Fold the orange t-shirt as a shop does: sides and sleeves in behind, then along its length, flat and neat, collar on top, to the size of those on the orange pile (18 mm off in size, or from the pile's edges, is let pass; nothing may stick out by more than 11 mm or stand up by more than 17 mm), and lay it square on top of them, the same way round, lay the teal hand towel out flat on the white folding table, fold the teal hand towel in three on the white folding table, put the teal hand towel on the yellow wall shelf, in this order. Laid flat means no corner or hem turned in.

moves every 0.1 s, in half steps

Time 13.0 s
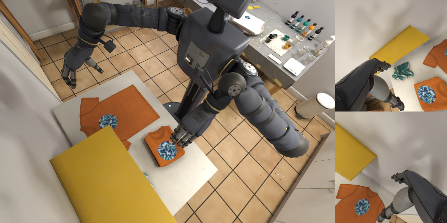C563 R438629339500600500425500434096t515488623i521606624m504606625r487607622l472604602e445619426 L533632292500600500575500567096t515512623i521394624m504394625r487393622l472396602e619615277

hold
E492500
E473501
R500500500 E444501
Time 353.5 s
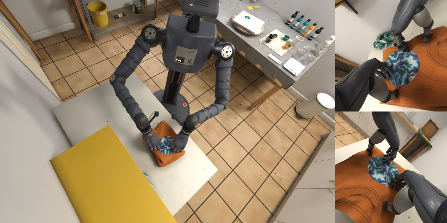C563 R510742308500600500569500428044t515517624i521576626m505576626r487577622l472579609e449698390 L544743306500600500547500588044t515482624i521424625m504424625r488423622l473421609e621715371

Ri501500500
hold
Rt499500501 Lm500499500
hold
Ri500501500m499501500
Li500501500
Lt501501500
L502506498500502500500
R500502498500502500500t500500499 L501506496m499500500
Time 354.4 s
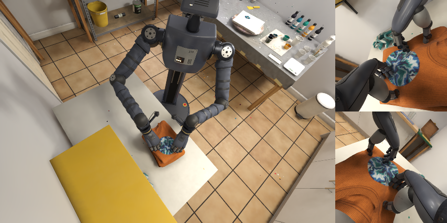C563 R510742308500600500569500428044t515518625i521576625m504576625r487577622l472579609e449698390 L544743306500600500547500588044t515483624i521424625m504424625r488423622l473421609e621715371

R499502496500504500500 L501504494500504500500
R501504496502504500500 L501504492i501500500
R501504496502504500500 L503506490500504500500t500499500
R501502496500504502500 L503506490500504500500m501500500
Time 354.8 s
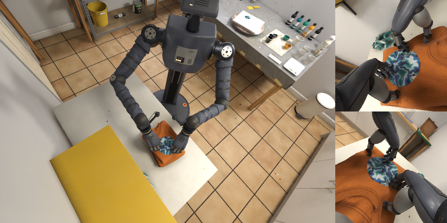C563 R511742308501600500567500426044t515517624i521576625m504576625r487577622l472579609e450698390 L544743305500600500550500587046t517485624i522425625m503424625r488424622l473421609e621714371

R501502494500504502500i499500500 L503504490500504500500t499497500i500499500
R501502494500506500500 L503504490500504500500t498496500
Rm500501500 L503506490500504500500i499499500
R501504496500504500500 L503504490500504500500t497496500
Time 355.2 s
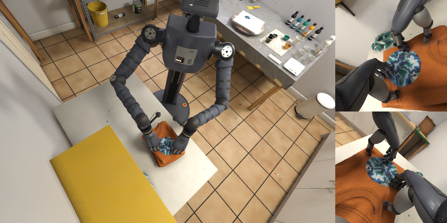C563 R511742307500600500565499424044t515517624i521576625m504576625r487577622l472579609e450699390 L545743304500600501553500585046t517484625i521424625m504424625r488424622l473421609e621713370

hold
R501502496i500501501 L501506494498502500500t497496499
Rt501501501m501501501 Lt497496499
hold
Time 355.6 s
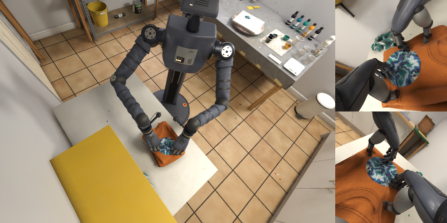C563 R511742307500600499564499423044t515517625i521576626m504576625r488577622l472579609e450699390 L545743303500600500554500584044t516483624i521424625m504424625r488424622l473421609e621713369

Ri501502500 L501504496
Rr500500499
hold
Rm499501500 Lt497497500
Rt500500499r500500501
Ri500501499
Rm500502500 Lt498497500
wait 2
